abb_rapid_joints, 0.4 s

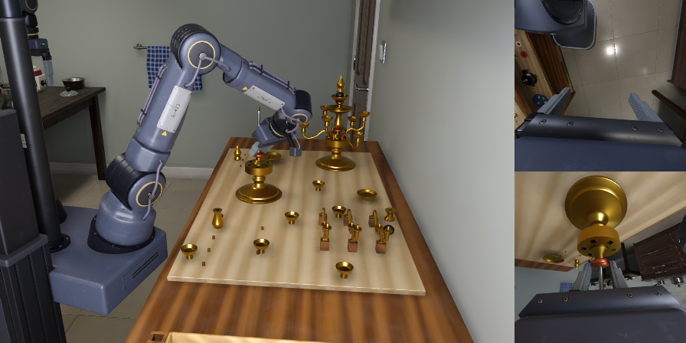R joints 23 12 -24 95 35 76 61, 409 -383 149, 35 61 -71, -86 50 0, 33. L joints 7 -9 10 86 -19 103 -2, 311 318 329, 0 0 -100, 0 100 0, 110. Torso joints 503. Base. Camera -794 -830 581, 87 33 -36, 35 -94 0
T_ROB_R: MoveAbsJ [22.7,12.3,-23.9,94.9,35.1,76.2,60.8], vmax, fine, tool0;
T_ROB_R: g_MoveTo 33.2;
T_ROB_L: MoveAbsJ [7.1,-9.1,10.0,85.8,-19.0,103.4,-1.6], vmax, fine, tool0;
T_ROB_L: g_MoveTo 110.0;
Set_torso [503.1];
Set_base [0.0,0.0,0.0];

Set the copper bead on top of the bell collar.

T_ROB_R: MoveAbsJ [22.8,12.3,-23.9,95.1,35.1,76.2,60.7], vmax, fine, tool0;
T_ROB_R: g_MoveTo 46.2;
T_ROB_L: MoveAbsJ [5.5,-10.3,13.4,91.1,-17.8,101.2,6.7], vmax, fine, tool0;
T_ROB_L: g_MoveTo 70.0;
